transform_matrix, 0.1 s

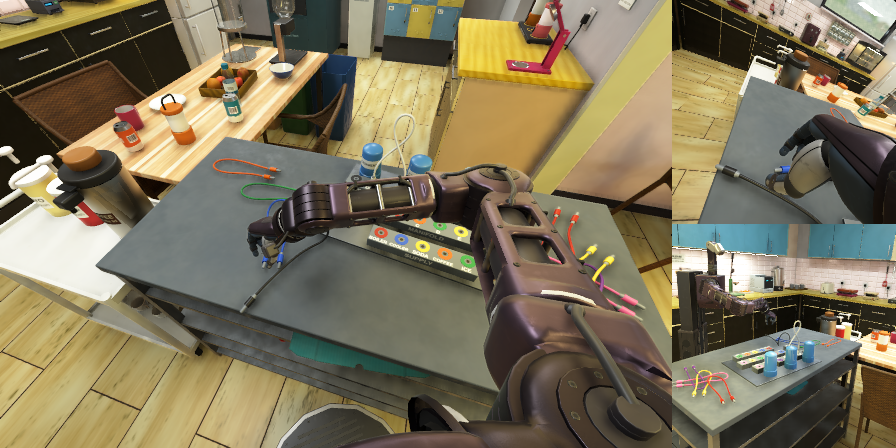R 453 12 121, -12 26 -96, 87 49 2, 16, tips 13 20 104, 13 60 105, 5 36 62, -8 34 56, -18 33 50. Base. Head -20 50. Camera 124 -28 579, 61 -22 -77, -34 -94 0
matrix: -0.481 0.869 -0.119 0.453 0.830 0.495 0.257 0.012 0.282 0.025 -0.959 0.121; gripper: 0.016; thumb: 0.013 0.020 0.104; index: 0.013 0.060 0.105; middle: 0.005 0.036 0.062; ring: -0.008 0.034 0.056; little: -0.018 0.033 0.050
base: 0.000 0.000 0.000
head: -0.345 0.870

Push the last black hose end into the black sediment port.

matrix: -0.504 0.843 -0.191 0.434 0.782 0.538 0.314 0.052 0.367 0.009 -0.930 0.128; gripper: 0.015; thumb: 0.012 0.020 0.104; index: 0.012 0.059 0.106; middle: 0.005 0.037 0.062; ring: -0.009 0.033 0.056; little: -0.018 0.033 0.049
